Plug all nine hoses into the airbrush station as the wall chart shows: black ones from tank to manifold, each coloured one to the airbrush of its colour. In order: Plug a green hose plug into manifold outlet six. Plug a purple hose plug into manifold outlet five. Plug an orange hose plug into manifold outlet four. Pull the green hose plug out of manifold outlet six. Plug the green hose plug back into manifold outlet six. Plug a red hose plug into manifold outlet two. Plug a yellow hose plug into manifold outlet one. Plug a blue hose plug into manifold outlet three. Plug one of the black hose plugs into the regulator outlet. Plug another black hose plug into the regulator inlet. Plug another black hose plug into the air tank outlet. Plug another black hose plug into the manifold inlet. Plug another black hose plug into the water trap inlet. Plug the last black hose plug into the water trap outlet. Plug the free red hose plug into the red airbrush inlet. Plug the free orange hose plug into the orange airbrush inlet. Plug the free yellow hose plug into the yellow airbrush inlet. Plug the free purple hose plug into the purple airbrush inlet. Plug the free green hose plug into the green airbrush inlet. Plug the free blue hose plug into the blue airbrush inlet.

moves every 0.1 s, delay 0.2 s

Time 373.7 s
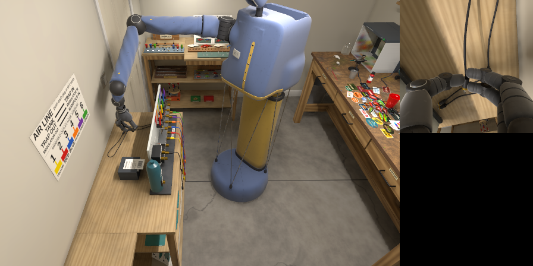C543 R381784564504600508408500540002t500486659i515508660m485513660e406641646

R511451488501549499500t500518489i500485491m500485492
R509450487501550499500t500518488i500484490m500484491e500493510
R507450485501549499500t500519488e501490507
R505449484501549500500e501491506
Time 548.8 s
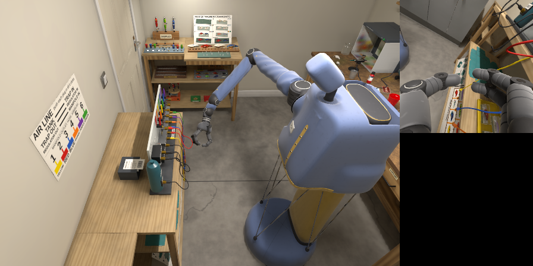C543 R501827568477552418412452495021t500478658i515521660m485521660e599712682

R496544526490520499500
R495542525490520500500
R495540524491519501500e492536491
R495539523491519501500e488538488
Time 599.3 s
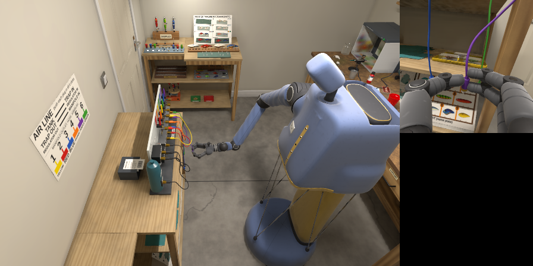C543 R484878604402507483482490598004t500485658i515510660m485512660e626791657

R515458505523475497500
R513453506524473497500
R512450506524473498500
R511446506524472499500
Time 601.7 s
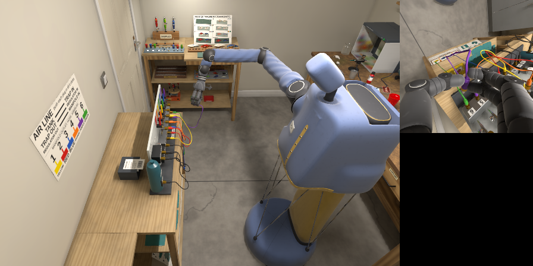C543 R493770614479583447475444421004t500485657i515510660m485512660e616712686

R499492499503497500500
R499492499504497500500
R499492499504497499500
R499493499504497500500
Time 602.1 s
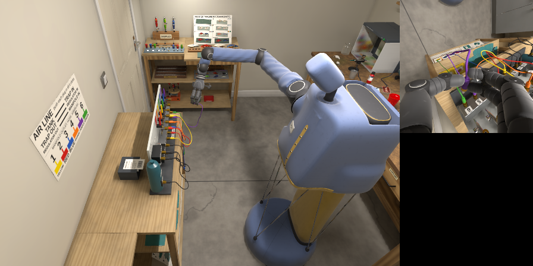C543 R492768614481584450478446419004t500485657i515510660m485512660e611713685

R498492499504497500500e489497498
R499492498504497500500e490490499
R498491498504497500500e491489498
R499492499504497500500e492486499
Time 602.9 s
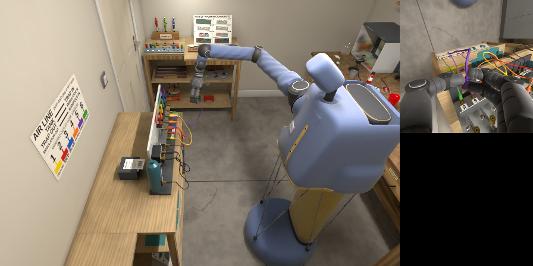C543 R490763614485589458485456412004t500485657i515510660m485512660e604708684

R498495499504498499500e493483498
R498496499504498499500e492486498
R498494499504497499500e492484498
R498493499504497500500e493482497
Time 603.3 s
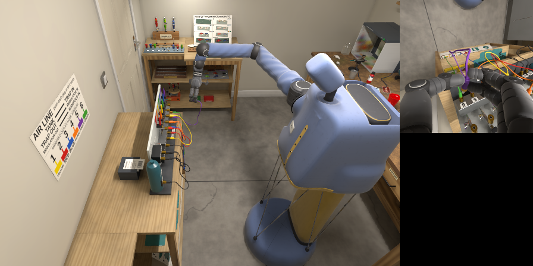C543 R489762614487592462487461409004t500485657i515510660m485512660e601701683

R499495499504498500500e494485497
R498495499504498499500e493488498
R498495499504498499500e492488497
R498495499504498499500e491488496
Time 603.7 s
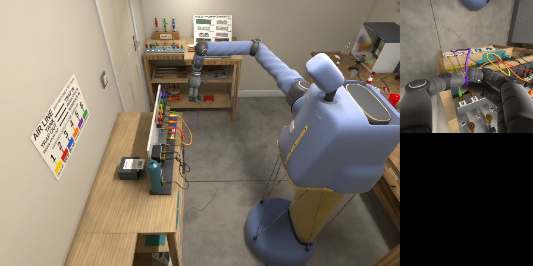C543 R488760614488594467490466407003t500485657i515510660m485512660e598694682

R498495498504498499500e493487497
R498495498504498500500e493486496
R498495499504498500500e492485495
R498494499504498499500e491487495
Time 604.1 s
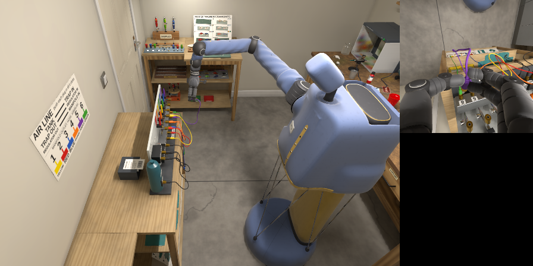C543 R487759614490595472493471405003t500485657i515510660m485512660e594688680

R498494499504498499500e491488495
R498495499504498499500e491489495
R498495499504497499500e492487495
R494496498508495498500e482475488
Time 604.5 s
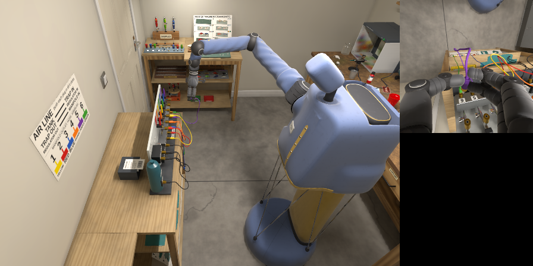C543 R485758614492597477496476403003t500485657i515510660m485512660e591682678

R486498497514493497500e466458476
R480499496518491495500e453448464
R476499496519491495500e450449458
R470501498515494496500e454456457
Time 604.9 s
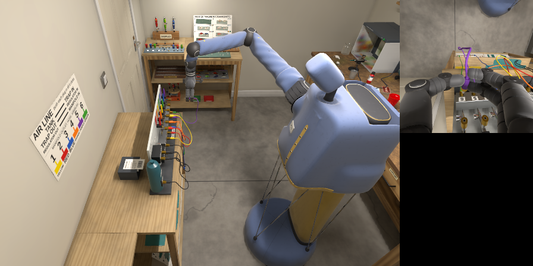C543 R481757614496599490503490401003t500485657i515510660m485512660e583671672

R468501499509496498500e461472463
R472500500e473489476
R481499500500500501500e485500489
hold
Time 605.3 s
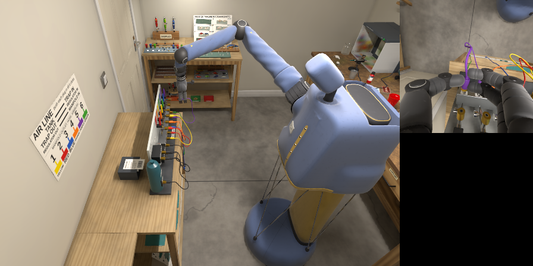C543 R469759614501600507511507401003t500485657i515510660m485512660e565653654

R499498499
hold
hold
hold
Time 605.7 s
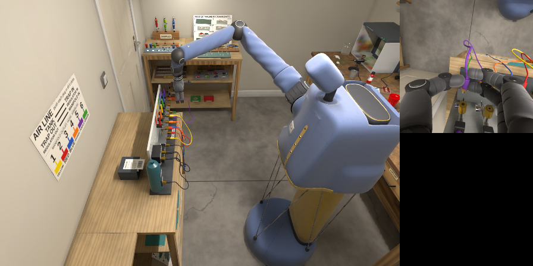C543 R465759614501600507511506401003t500485657i515510660m485512660e562652651

hold
R502498499
hold
hold
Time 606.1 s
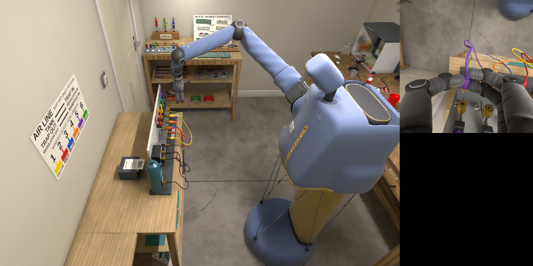C543 R465759613500600507511507401003t500485657i515510660m485512660e561652651

hold
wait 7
R496498499500495501500
R490497498500492501500
R488497498500493501500
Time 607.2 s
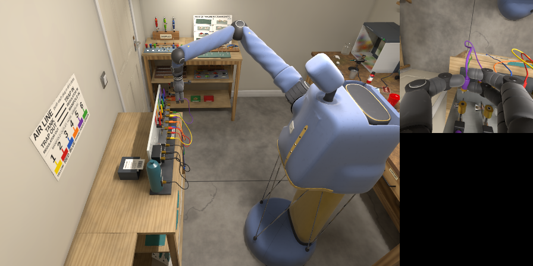C543 R465759614500600507511507401003t500485657i515510660m485512660e562652651

R488498498
R491498499
R494498499499500500500
R496497500496500500500
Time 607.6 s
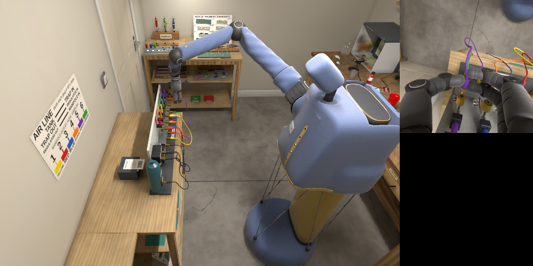C543 R459758613499600506519506402003t500485657i515510660m485512660e559652649

R497498500493500501500
R499498500491501501500
R500499500491501500500
R500499499494500500500
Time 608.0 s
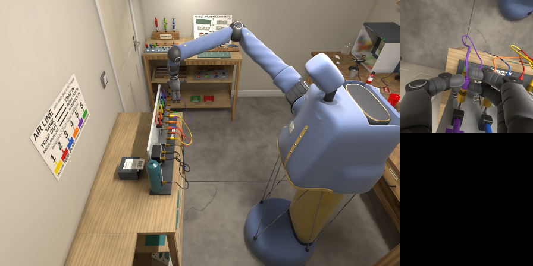C543 R458758613499600499519500402003t500485657i515510660m485512660e559653650

hold
hold
hold
R498499499
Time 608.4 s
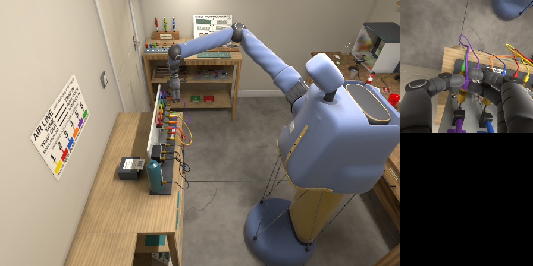C543 R457758613499600492519493402003t500486657i515510660m485512660e561656653

R496499499
R494498499
R494498499
R495498499504498499500e488493488
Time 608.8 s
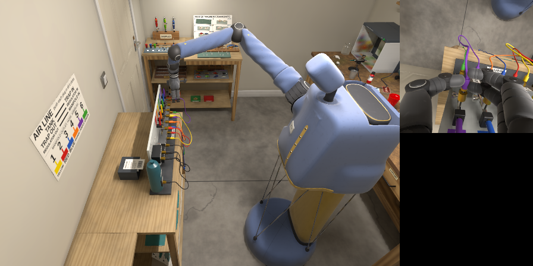C543 R457758613499600492519493402003t500486657i515510660m485512660e561656652

R495498499508497498500
R495497498510499499500
R498498497509503500500
R499498498502504502500
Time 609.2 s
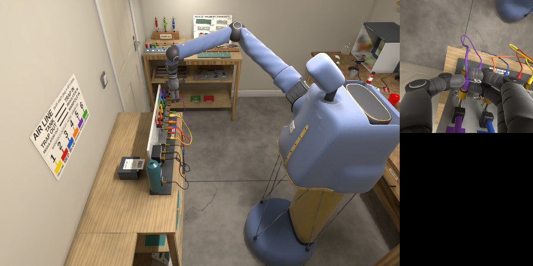C543 R456758613500600499521499402003t500486657i515511660m485512660e557653649

R499499498495504503500
R499499499493501501500
R499498500495498499500
R500498499497498499500
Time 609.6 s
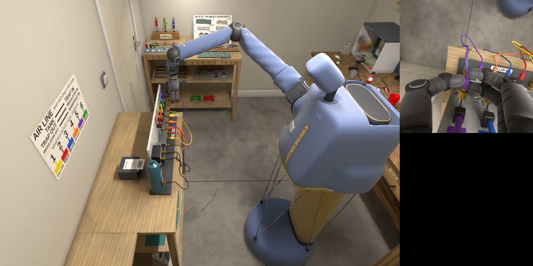C543 R456758613497600499516500401003t500486657i515510660m485513660e558653649

R501498498
hold
hold
hold
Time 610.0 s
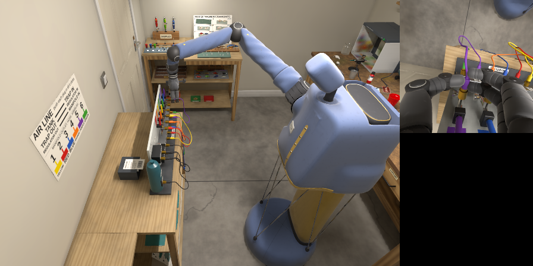C543 R456758613499600495519496402003t500486657i515510660m485512660e559655651

hold
Rt500516491
Rt500513492i500488492m500488493
R500498499t500504498i500498497m500497497
Rt500495501i500508499m500506499
Rt500492502i500509499m500508500
Rt500491502i500509499m500508500
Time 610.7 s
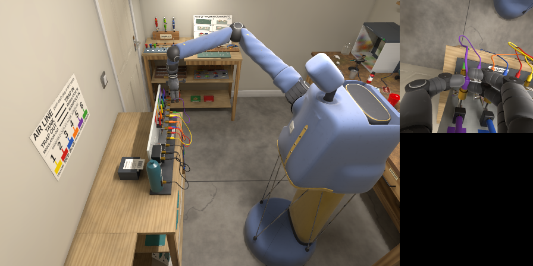C543 R456758613499600495519496402004t500486657i515511661m485513660e559655651

Rm500505501
R503497499t500499500i500502500m500501500
R510490499
R519482498
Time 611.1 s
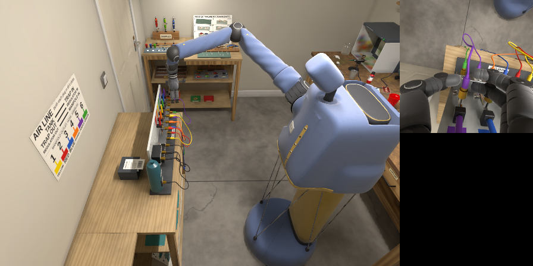C543 R455758613499600495519496402021t500477659i515521660m485521660e559655650

R534480498501499500500e523495514
R547483499e533496520
R549492500495502500500e542505528
R545500501488506501500e548522536
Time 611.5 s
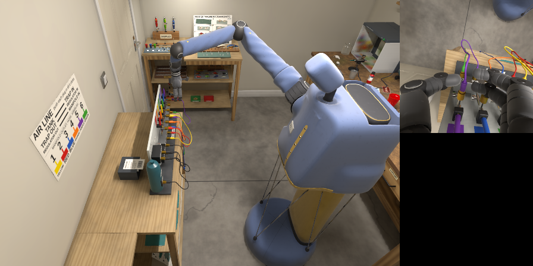C543 R463753613498600496519496402021t500478658i515521660m485521660e566653655

R540507502483508502500e552538540
R532512502479510502500e552547538
R526515501476511501500
R523520501474513501500
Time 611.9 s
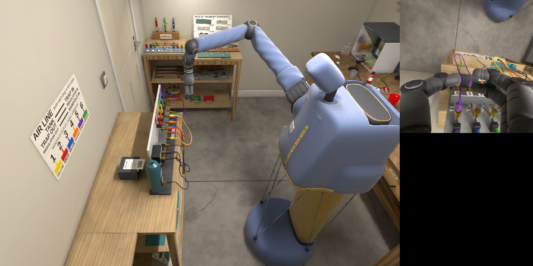C543 R482752614495598483513484402020t500478658i515521660m485521660e586660670

R523529502473516499500
R524539503472518497500
R520548502473519495500
R517555502476520492500
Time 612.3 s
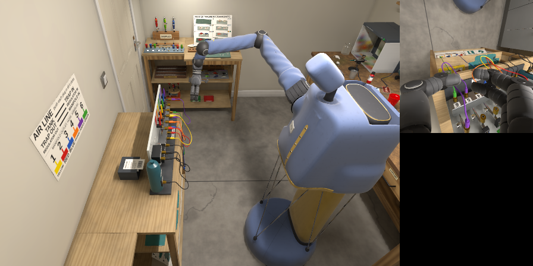C543 R491761614489587452495451413020t500478658i515521660m485521660e607683683

R513559501479520490500
R510560501482519489500
R509562502483519488500
R508562503485519487500
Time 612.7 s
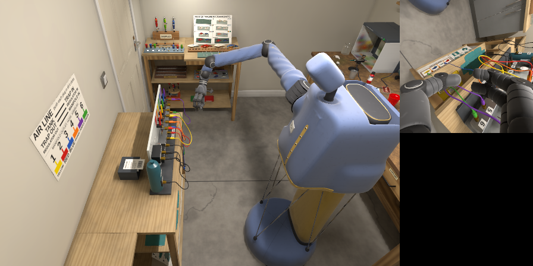C543 R497783615482569429467428439020t500478658i515521660m485521660e623700688

R507560505487518488500e494505500
R504557506488517489500
R502551506489515491500
R501547506491514492500
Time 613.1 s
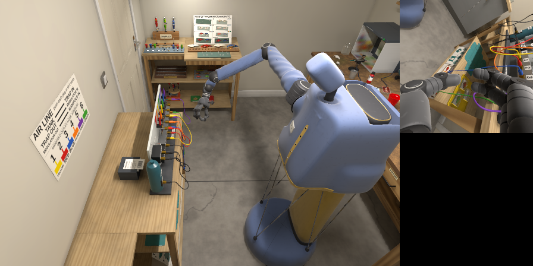C543 R500808616476557421440428466020t500478658i515521660m485521660e623704688

R501542507492514494500e479509497
R500538507493513495500
R498534507494512496500
R498534507494512496500
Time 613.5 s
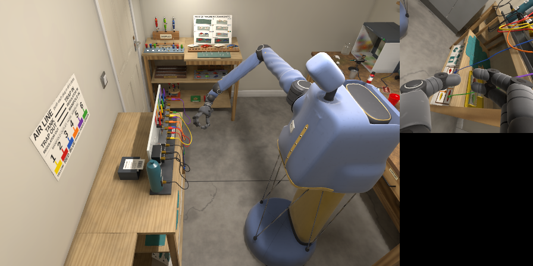C543 R499828618467549419426433489020t500478658i515521660m485521660e615707687

R498533507493512496500
R497531508493512497500
R496530507494512498500e478526492
R496530507494512498500
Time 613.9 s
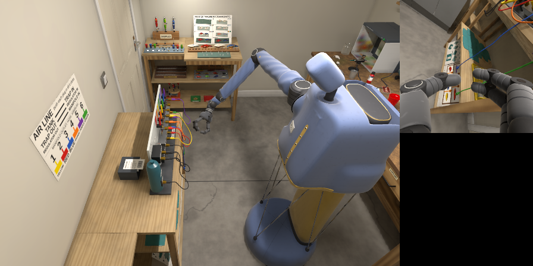C543 R497842621458544421421439508020t500478658i515521660m485521660e607713684

R496529507493512499500
R497528508493512499500
R497528507493513499500
R496527506493513500500
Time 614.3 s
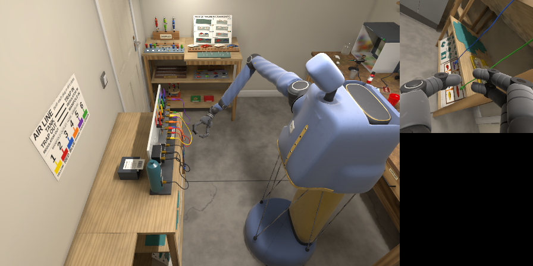C543 R494855624447539424422443526020t500478658i515521660m485521660e601723681

R496527506493513500500e488542486
R496528506491514500500
R495529505490516501500
R496529505490517501500
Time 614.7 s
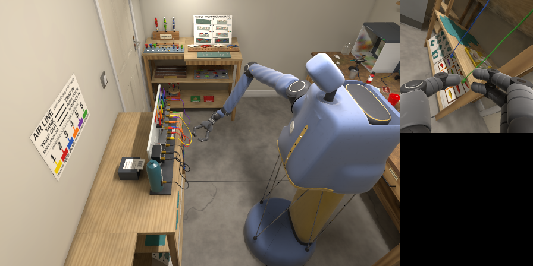C543 R492866628436532430426449544020t500478658i515521660m485521660e597737677

R495529505489518501500
R494530504488519501500e501556476
R494532503486521502500e501559471
R492532503484524503500e504563466
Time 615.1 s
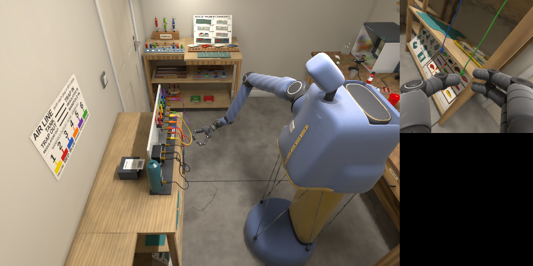C543 R488878631422523442438458566020t500478658i515521660m485521660e597755670

R491534502481528503500e508568459
R490532499480528503500e513566457
R491527497481526503500e519561460
R493521499484522503500e521549466
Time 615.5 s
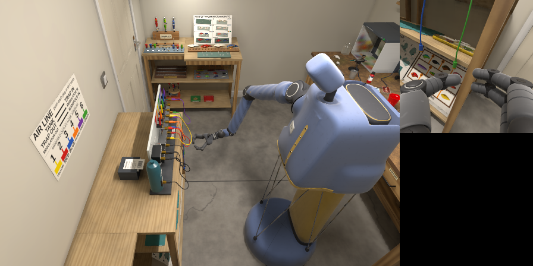C543 R484891633407510465464475590020t500478658i515521660m485520660e598779658

R496515499489516502500e518537473
R498509499493511501500e512524481
Re506513489
R501500500
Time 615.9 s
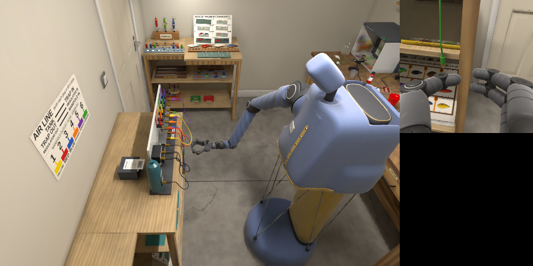C543 R480900633400502492492497600020t500478658i515521660m485520660e606797646

hold
hold
hold
hold
R499498499
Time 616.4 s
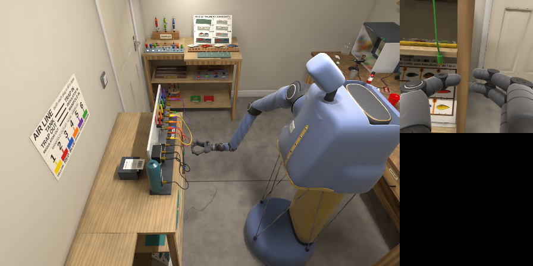C543 R480902633400502497497500600020t500478658i515521660m485520660e608800644

hold
hold
hold
R498495489500501502500t500497500i500502500m500503500e502509493
R494491478501501505500e506515487
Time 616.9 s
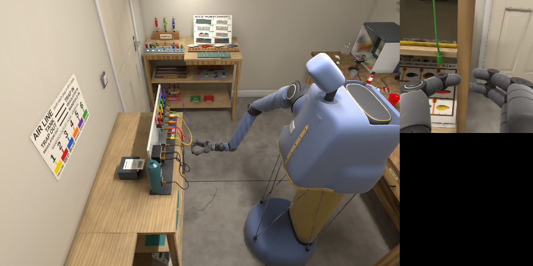C543 R479902633400502497497500600020t500478658i515521660m485520660e607800644

R491489469501502506500e508522480
R489487469501503507500e509524476
R485488469501503507500e507526472
R481489474501502506500e505525471
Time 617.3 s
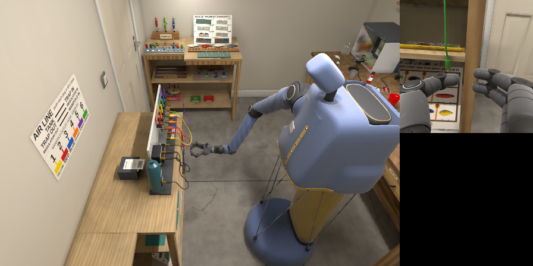C543 R477899626400497498498499600025t500475658i515523660m485523660e610804640

R479491483501501504500e501518476
R479493492e498512483
R483496497
R488497500
